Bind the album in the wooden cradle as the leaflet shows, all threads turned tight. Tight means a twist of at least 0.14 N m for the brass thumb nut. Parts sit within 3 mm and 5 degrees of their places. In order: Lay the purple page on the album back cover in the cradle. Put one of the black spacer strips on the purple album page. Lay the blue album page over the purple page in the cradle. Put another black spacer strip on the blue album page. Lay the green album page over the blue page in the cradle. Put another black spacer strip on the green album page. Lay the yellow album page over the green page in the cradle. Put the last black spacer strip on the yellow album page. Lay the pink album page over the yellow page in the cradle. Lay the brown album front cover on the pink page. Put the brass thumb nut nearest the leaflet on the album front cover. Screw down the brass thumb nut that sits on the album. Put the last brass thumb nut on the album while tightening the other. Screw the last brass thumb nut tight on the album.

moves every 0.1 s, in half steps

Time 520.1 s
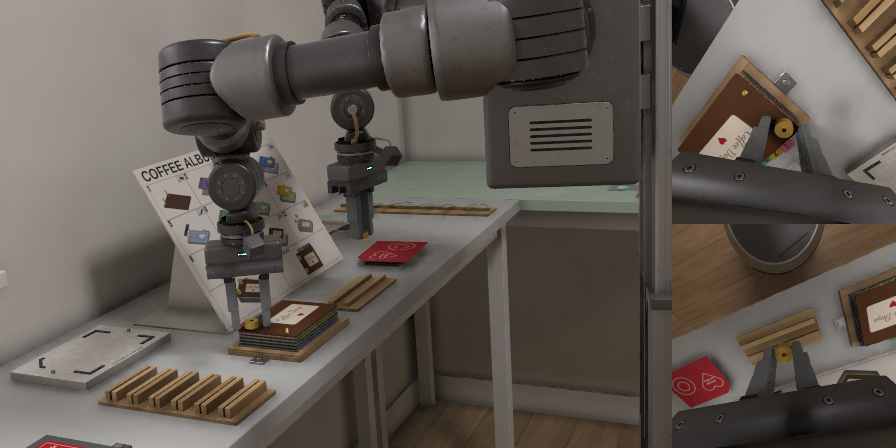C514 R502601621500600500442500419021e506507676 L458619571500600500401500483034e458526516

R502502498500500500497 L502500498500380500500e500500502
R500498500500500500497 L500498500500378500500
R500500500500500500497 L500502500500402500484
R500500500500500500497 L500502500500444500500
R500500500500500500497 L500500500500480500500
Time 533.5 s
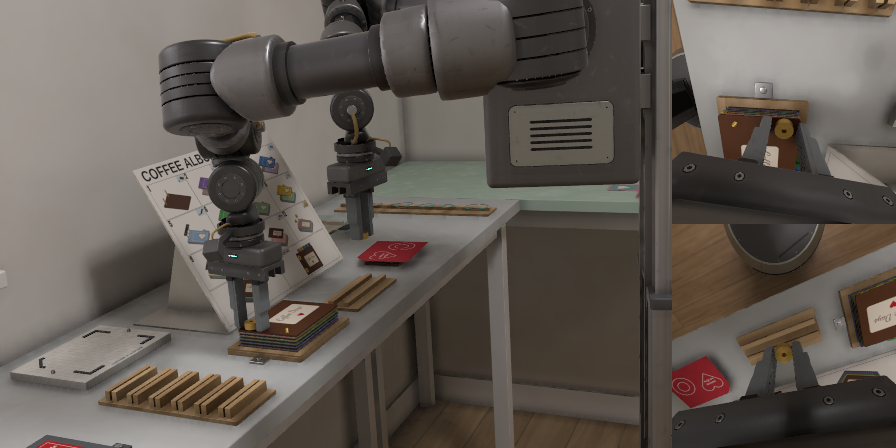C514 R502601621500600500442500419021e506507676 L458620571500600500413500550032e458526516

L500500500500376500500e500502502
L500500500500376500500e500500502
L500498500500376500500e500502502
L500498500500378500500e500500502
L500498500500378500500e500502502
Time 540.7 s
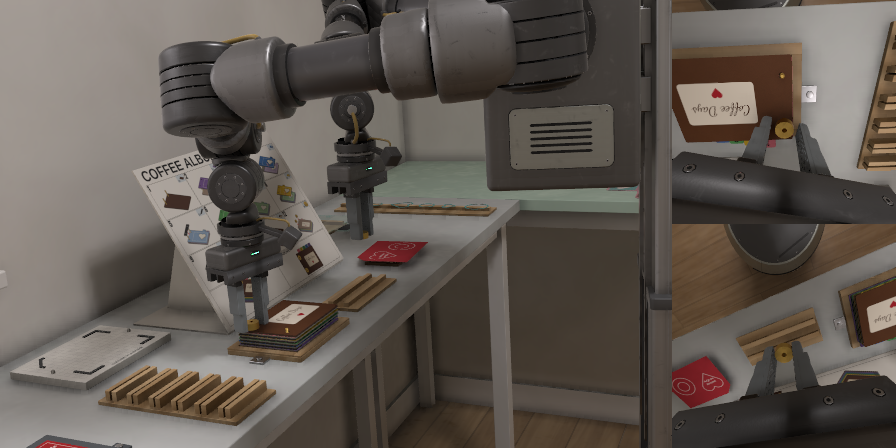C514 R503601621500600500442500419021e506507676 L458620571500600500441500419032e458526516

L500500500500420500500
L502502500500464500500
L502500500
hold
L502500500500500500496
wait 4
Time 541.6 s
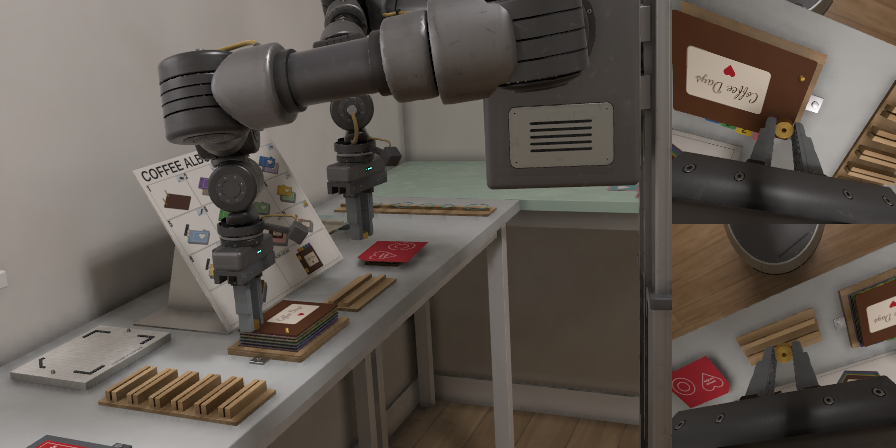C514 R502601621500600500442500419021e506507676 L458620571500600500464500407021e458529516

L500500500500546500500
L500500500500594500500e499478506
L500500500500622500500
L500500500500622500500e500468512
L500500500500624500500
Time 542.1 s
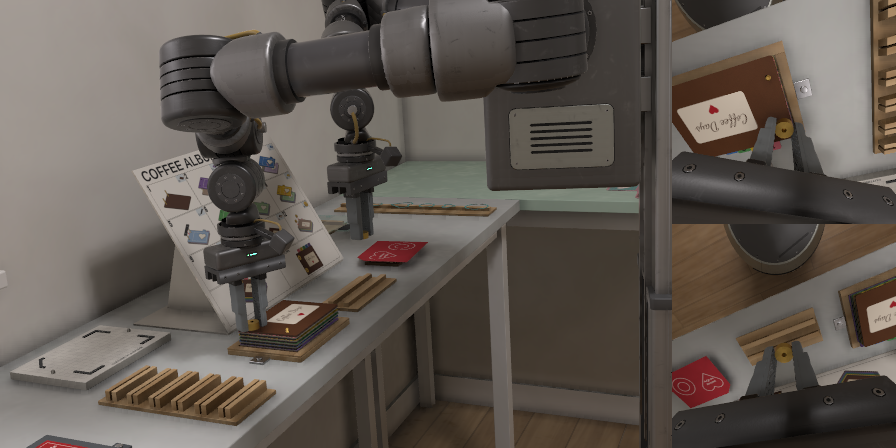C514 R503601621500600500442500419021e506507676 L458620571500600500412500452021e458524517

L500500500500624500500
L500500500500622500500e504466515
L500500500500624500500
L500500500500624500500
L500500500500624500500
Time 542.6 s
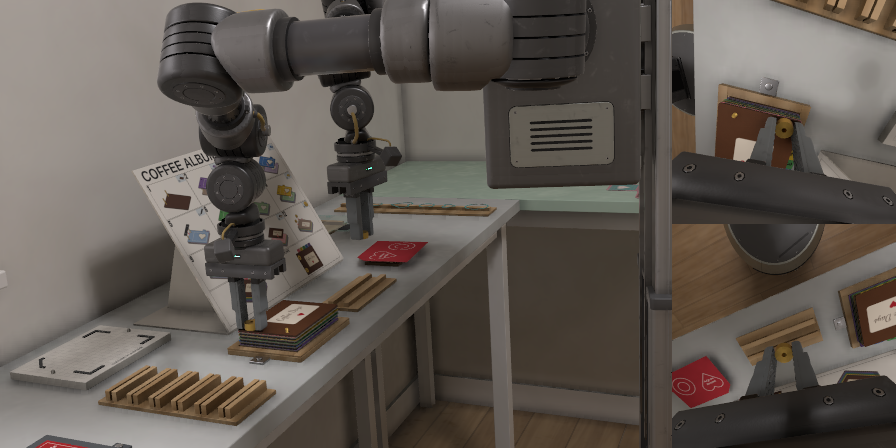C514 R503601621500600500442500419021e506507676 L458620571500600500414500551021e459516520

L500500500500624500500e509466522
L500500500500624500500
L500500500500624500500e506478513
L500500500500624500500e500498500
L500500500500624500500e500500500
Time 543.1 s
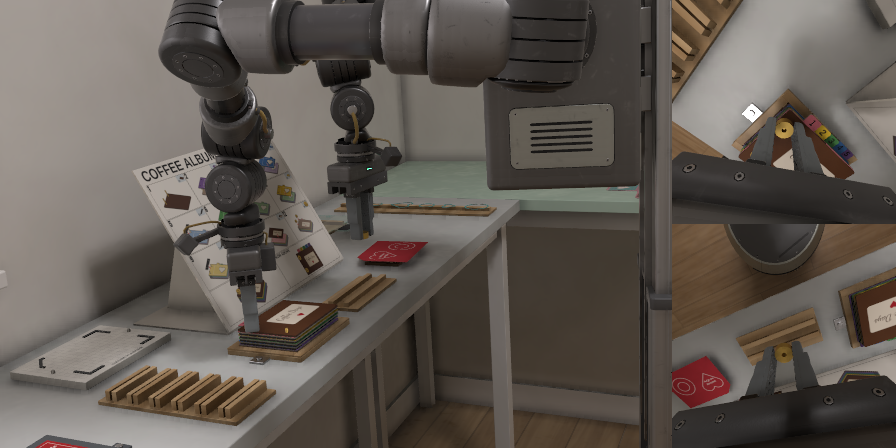C514 R503601621500600500442500419021e506507676 L458620571500600500501500600021e460511524

L500500500500626500500e498504498
L500500500500624500500
L500500500500624500500e500500500
L500500502500624500500e500502500
L500500502500624500500e500502500
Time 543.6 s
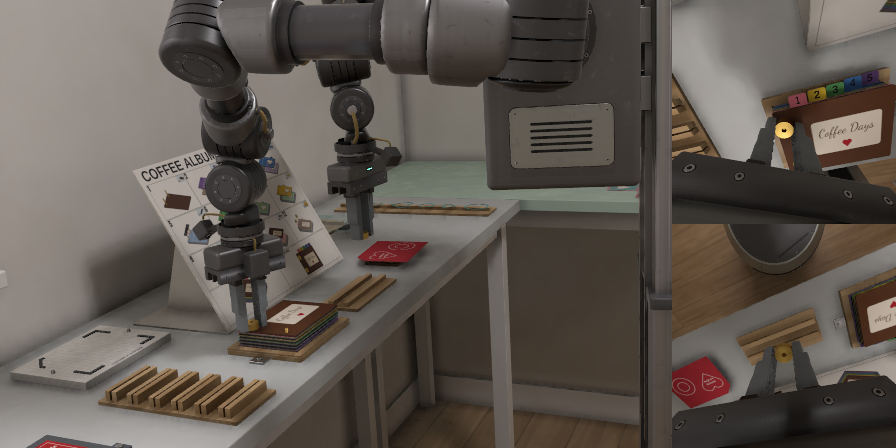C514 R503601621500600500442500419021e506507676 L458620571500600500587500550021e460511524

L500500502500624500500e498500498
L500500502502624500500e500496500
L502500502500624498500e500500500
L502500502500624500500e500500500
L502500502500624500500e500500500
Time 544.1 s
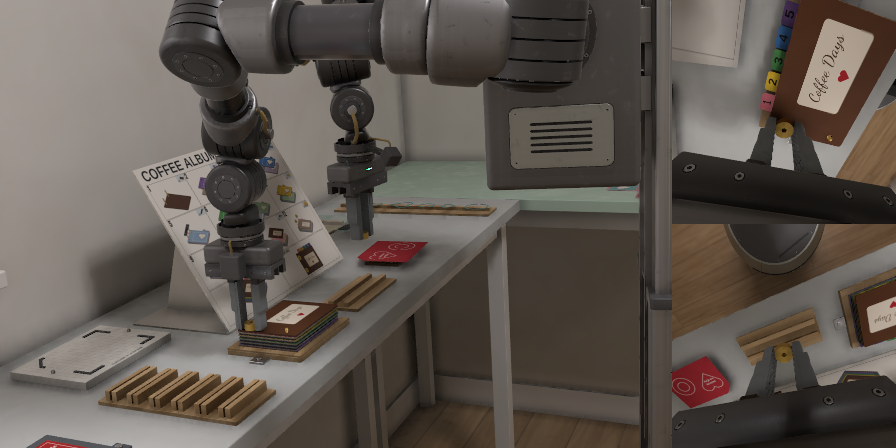C514 R503601621500600500442500419021e506507676 L458620571500600499587500450021e460511524

L502500502500624498500e498500498
L502500502500624498500
L502500500500616498511
L502500500500578500500
L502500500500528500500
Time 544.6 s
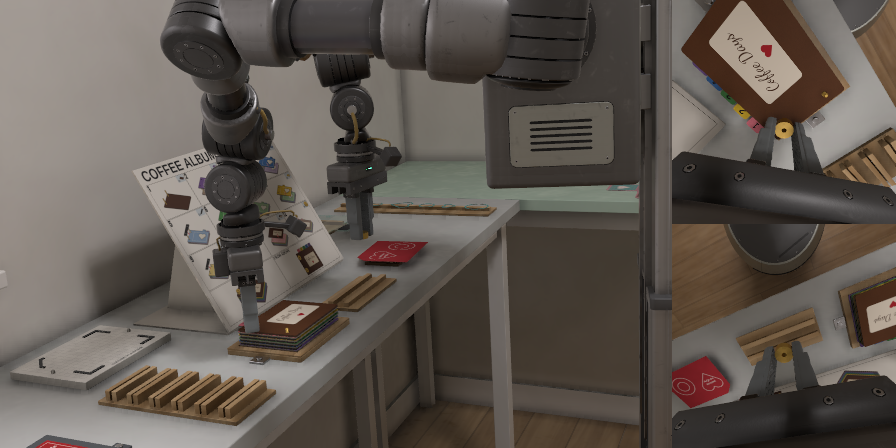C514 R502601621500600500442500419021e506507676 L458620571500600500511500401024e461508526

L500500500500462500500
L498498500500412500500
L498500498500382500500
L500500500500376500500
L500500500500376500500
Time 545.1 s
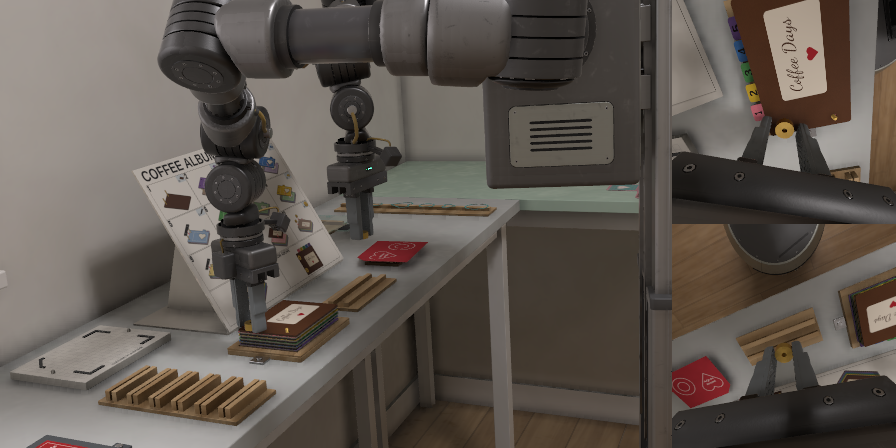C514 R502601621500600500442500419021e506507676 L458620571500600500569500428032e460513522

L502500500500376500500
L500500498500376500500
L500500500500378502500
L500500500500376500500
L502500500500378500500
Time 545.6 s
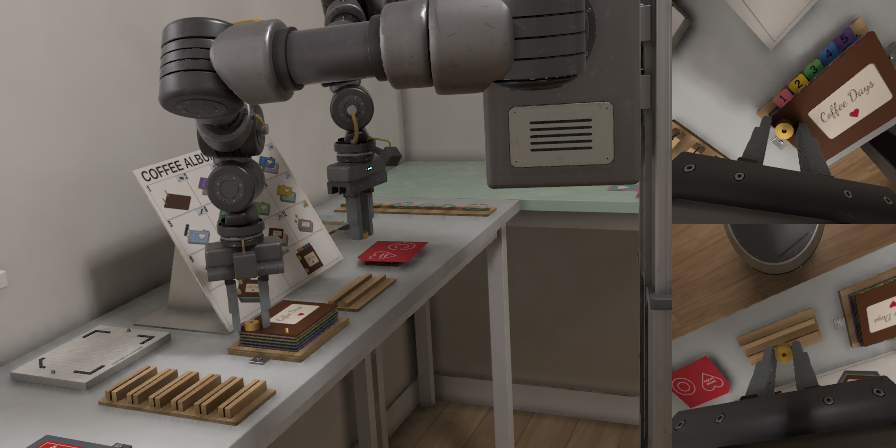C514 R502601621500600500442500419021e506507676 L458620571500600500597500523032e458521518

L500500500500376500500
L500500500500376500500
L500500500500376500500e499512494
L500500500500376500500e500502502
L500500500498376500500e501496506
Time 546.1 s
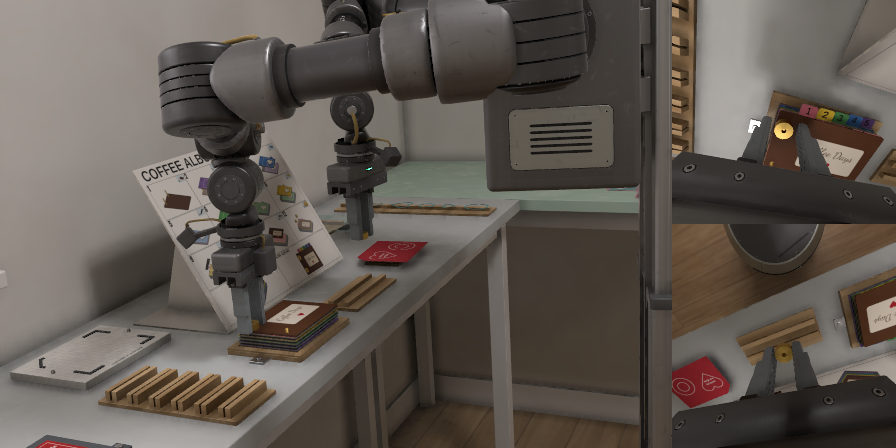C514 R503602621500600500442500419021e506507676 L458620571500600500530500596032e458526516

L500498500498374500500e502500502
L502502498500378500500e500500502
L500500500500378500500e500502502
L500500500500376500500e500500502
L500498500500376500500e500502502
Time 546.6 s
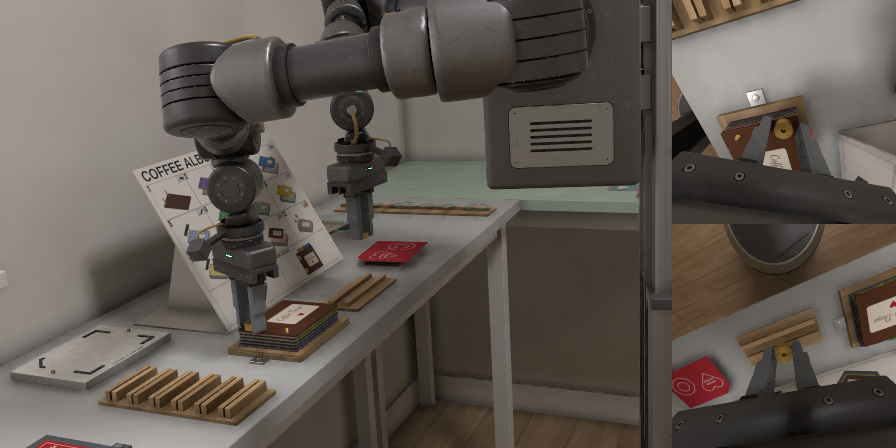C514 R502601621500600500442500419021e506507676 L458620571500600500432500574032e458526516

L502498500500376500500e500498502
L500498500500376500500e500502502
L500500500500376500500e500500500
L500500498500376500500e500502502
L500500498500376500500e499494504
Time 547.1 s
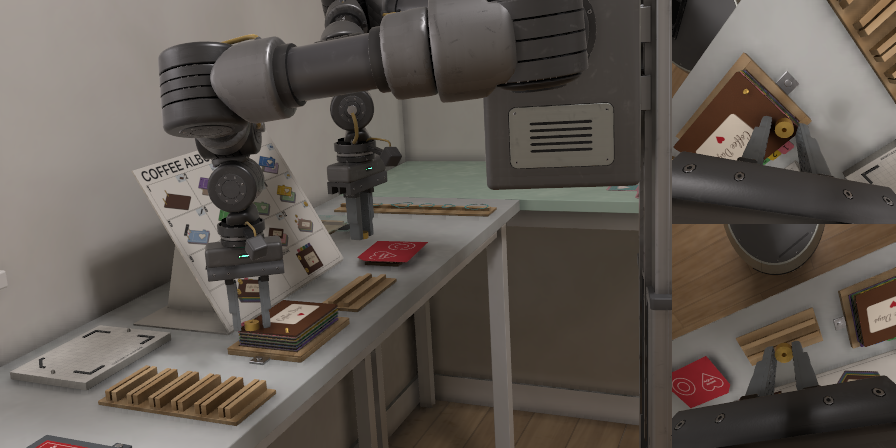C514 R502601621500600500442500419021e506507676 L458620571500600500402500479032e458526516

L500500500500376500500
L500500500500376500500e500516498
L500498500500382500478
L500500500500420500500
L502502500500464500500
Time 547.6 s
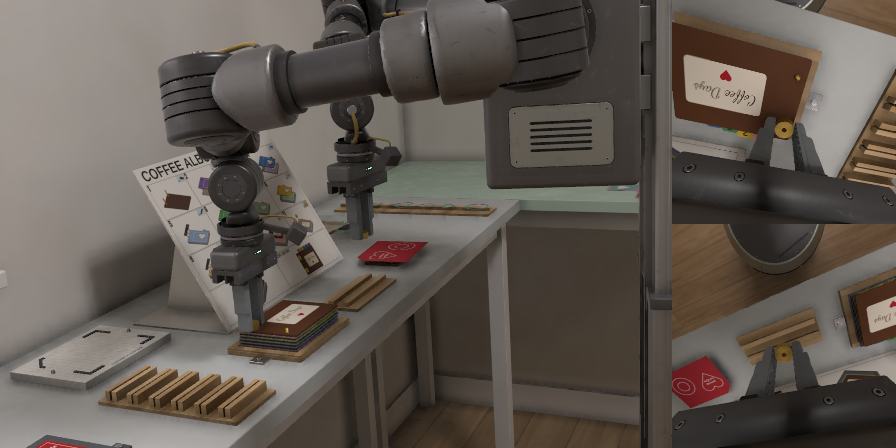C514 R502601621500600500442500419021e506507676 L458620571500600500460500408021e458530515

hold
hold
hold
hold
L502500500500544500500
L502500500500588500500e499476508
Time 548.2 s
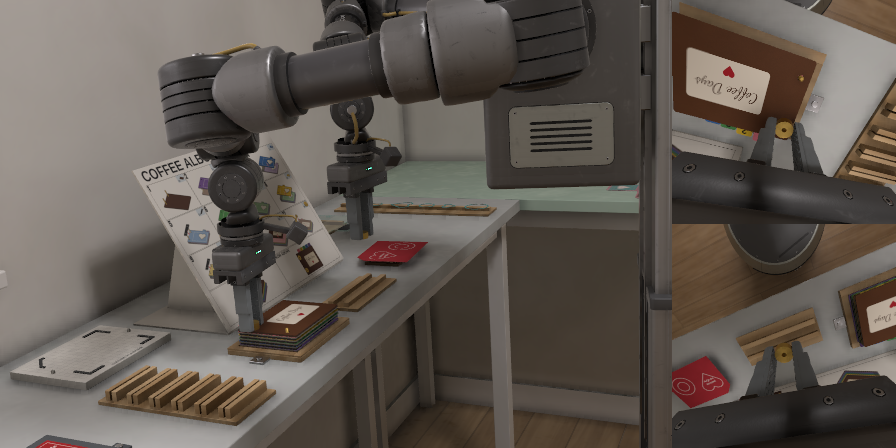C514 R502601621500600500442500419021e506507676 L458620571500600500456500410021e458529515

L500500500500614500500
L500500500500616500500
L500500500500616500500
L500500500500618500500e500470512
L500500500500618500500
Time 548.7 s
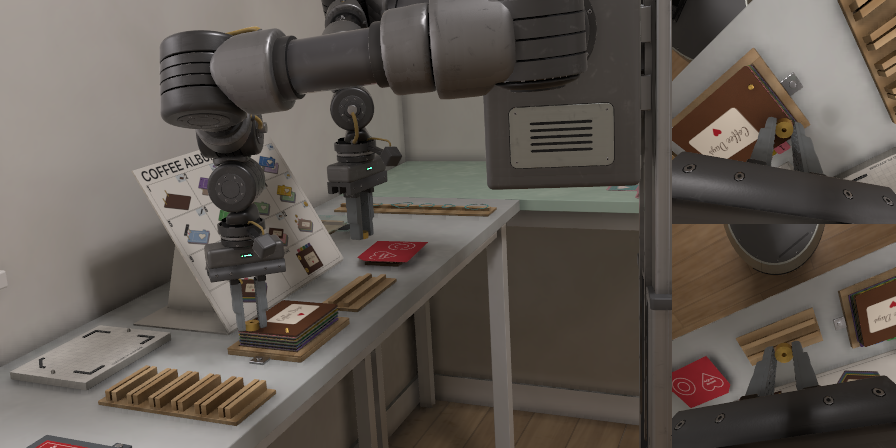C514 R503601621500600500442500419021e506507676 L458620571500600500401500485021e458523517

L500500500500616500500
L500500500500616500500e504468515
L500500500500616500500
L500500500500616500500
L500500500500618500500
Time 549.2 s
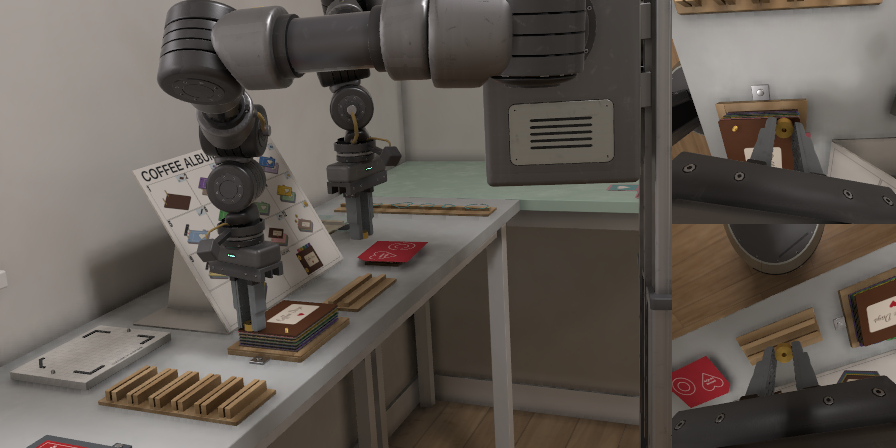C514 R503601621500600500442500419021e506507676 L458620571500600500432500574021e459515521

L500500500500618500500e510468524
L500500500500618500500e507474517
L500500500500616500500e506486513
L500500500500616500500e500498500
L500500500500618500500e503498507
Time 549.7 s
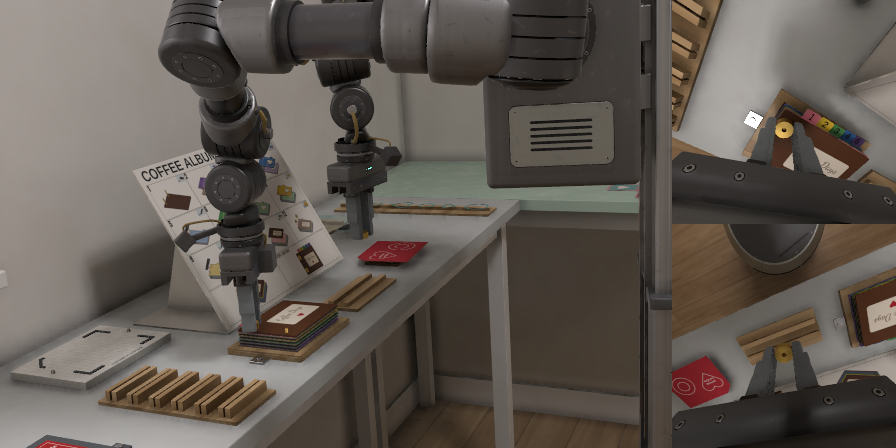C514 R503601621500600500442500419021e506507676 L458620571500600500523500597021e460511524

L500500500500620500500e500500500
L500500500500618500500e500500500
L500500500500618500500e500504500
L500500502500620500500e498502498
L500500502500622500500
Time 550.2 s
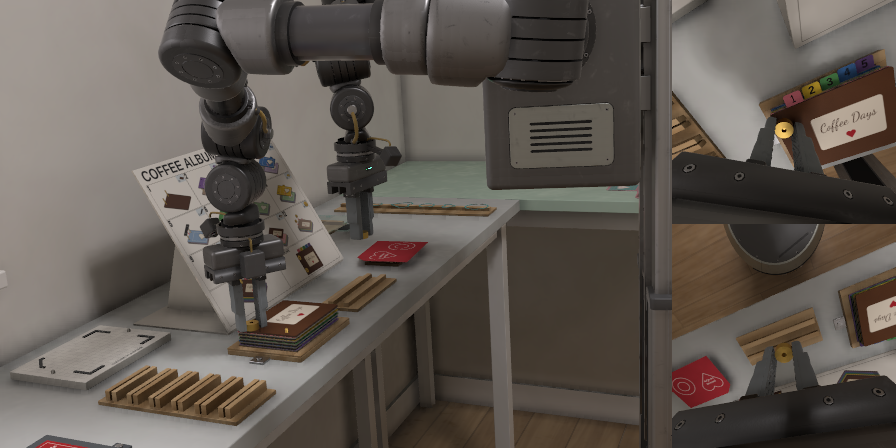C514 R502601621500600500442500419021e506507676 L458620571500600500594500535021e460511524

L502500500502618500500e499504496
L502500498500618500500
L500500498500620500500e497502493
L500500500500620498500e500498500
L500500500500620498500e500502500
